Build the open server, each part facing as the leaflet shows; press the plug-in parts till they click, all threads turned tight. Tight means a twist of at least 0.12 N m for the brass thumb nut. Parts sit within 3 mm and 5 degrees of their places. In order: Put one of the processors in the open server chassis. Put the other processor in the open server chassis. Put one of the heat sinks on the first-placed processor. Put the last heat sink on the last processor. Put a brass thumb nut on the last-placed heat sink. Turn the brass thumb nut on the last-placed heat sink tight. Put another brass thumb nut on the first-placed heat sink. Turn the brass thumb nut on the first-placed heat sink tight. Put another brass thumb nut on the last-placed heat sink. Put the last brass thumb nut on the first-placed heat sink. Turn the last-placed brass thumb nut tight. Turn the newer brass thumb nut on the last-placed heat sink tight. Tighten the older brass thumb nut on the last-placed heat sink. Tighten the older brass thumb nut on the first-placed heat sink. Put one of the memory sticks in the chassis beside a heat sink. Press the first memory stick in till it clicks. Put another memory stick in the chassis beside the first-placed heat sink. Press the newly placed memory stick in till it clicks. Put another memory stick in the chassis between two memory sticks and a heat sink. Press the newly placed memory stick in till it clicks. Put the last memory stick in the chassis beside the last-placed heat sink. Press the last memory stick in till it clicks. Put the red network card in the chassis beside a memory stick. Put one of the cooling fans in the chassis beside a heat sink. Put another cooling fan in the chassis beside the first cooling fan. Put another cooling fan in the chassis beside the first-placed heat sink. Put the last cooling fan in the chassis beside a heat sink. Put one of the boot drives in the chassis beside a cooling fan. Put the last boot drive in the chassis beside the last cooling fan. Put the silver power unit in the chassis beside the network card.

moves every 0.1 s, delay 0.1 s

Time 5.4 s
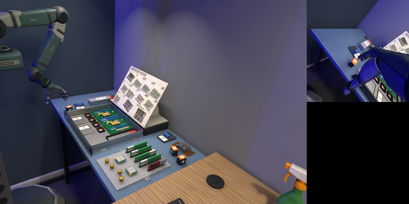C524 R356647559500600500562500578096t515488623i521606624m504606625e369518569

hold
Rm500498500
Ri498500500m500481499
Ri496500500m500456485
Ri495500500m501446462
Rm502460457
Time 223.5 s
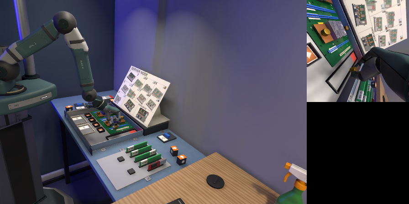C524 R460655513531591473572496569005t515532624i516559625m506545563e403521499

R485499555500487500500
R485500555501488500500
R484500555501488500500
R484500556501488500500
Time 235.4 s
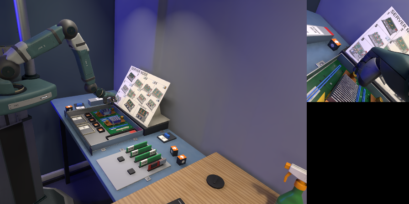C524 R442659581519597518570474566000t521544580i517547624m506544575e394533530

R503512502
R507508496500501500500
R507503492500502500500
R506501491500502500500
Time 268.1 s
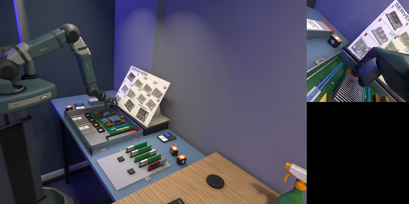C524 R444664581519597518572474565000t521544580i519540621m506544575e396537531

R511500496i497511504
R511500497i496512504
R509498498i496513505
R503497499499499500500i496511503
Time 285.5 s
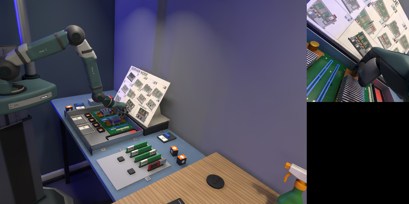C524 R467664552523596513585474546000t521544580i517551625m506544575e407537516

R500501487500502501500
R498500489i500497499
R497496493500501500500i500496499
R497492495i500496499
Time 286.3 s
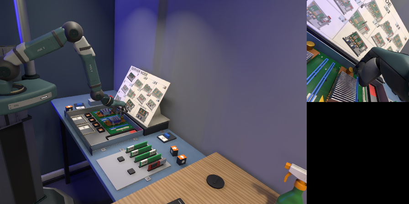C524 R464659551523597513585474546000t521544580i517547624m506544575e405532514

R495501511
R498500504
hold
hold
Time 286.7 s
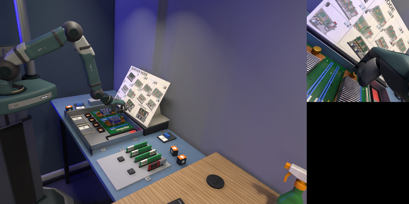C524 R463659554523597513584474548000t521544580i518545624m506544575e404532516

hold
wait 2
R501507504500499500500
R501513506
R504512502500500500500
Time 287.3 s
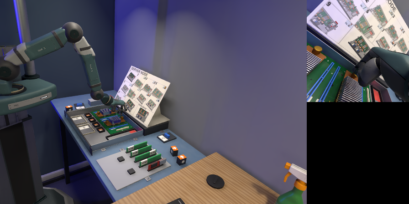C524 R463662555522597513584474548000t521544580i518545624m506544575e405535517

R506507495500501500500
R505503491500502500500
R504501490500502500500
R504501489500502500500i499502501
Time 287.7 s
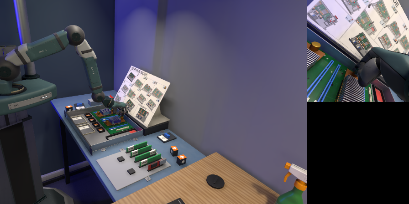C524 R466664553523596513585474546000t521544580i517549625m506544575e407537516

R504501487500502500500i499502501
R501501487500502501500
R499499490i500496499
R498495493500501500500i500497499
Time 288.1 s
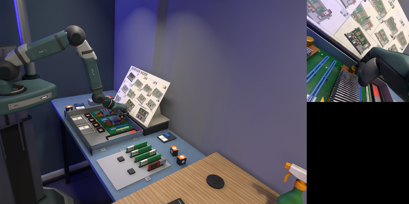C524 R466664549523597512586474544000t521544580i516552626m506544575e408536514

R498492495i501496499
R496489500500499500500i501496499
R494487507500498500500i500497499
R493492515500497500500i500497499
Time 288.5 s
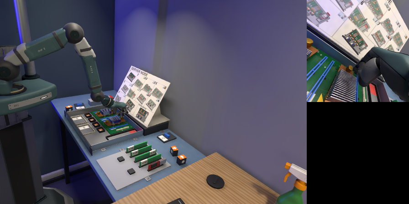C524 R465659549523597512586474545000t521544580i517547624m506544575e406532513

R493499518500496500500i499500500
R496507515500497500500i500501500
R499513509
R503512502
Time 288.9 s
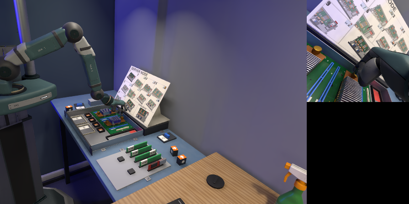C524 R463662555522597513584474548000t521544580i518546624m506544575e405535517

R506508495500501500500
R505503491500502500500
R503501490500502500500
R504501489500502500500
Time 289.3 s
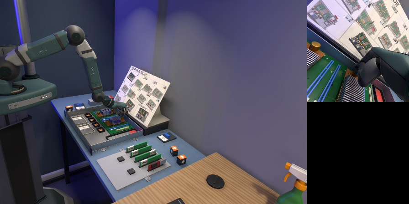C524 R465664554523596513584474547000t521544580i518548624m506544575e407537516

R504501487500502500500i499500500
R501501486500502501500
R498500489
R497496493500501500500
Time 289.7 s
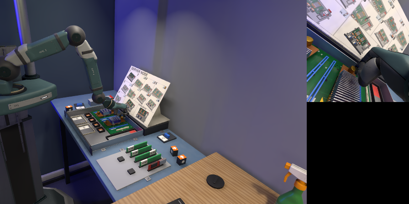C524 R467664549523597512586474544000t521544580i517550625m506544575e408537514

R497492496i500497499
R496488501500499500500i500497499
R494486507500498500500
R493491514500497500500
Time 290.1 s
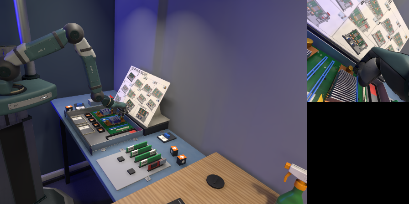C524 R465659549523597512586474545000t521544580i517547624m506544575e406532513

R492500518500496500500i500501500
R496508515500497500500
R499513509500498500500
R503512501500500500500
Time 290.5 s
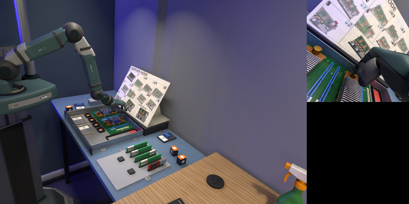C524 R463662555522597513584474548000t521544580i518546624m506544575e405535517

R506508495500501500500i500502501
R505503492500502500500
R503501491500502500500
R504501489500502500500i499501500
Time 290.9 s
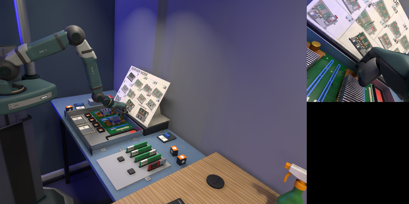C524 R465664553523596513585474546000t521544580i517551626m506544575e407537516

R504501488500502500500
R502500488500502501500i500496499
R499499490
R497496492500501500500i500495499
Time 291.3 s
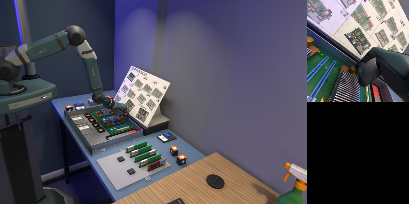C524 R467664549523597512586474544000t521544580i517551625m506544575e408536514

R497492495i501495498
R496488500
R494487507500498500500
R493492514500497500500i500499500
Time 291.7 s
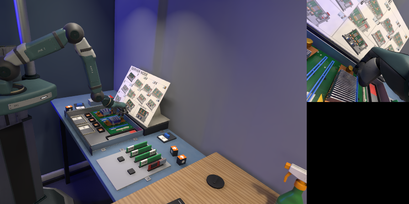C524 R465660549523597512586474545000t521544580i518545623m506544575e406533513

R492500517500496500500i499504501
R495508515500497500500i500502501
R499512510500498500500i500503501
R503511502500500500500
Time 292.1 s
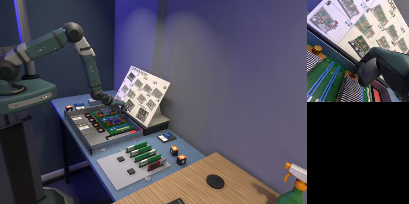C524 R463662555522597513584474548000t521544580i518547624m506544575e405535517

R506507495500501500500
R506504492500502500500
R504501491500502500500i500498499
R503500490500502500500i500498499
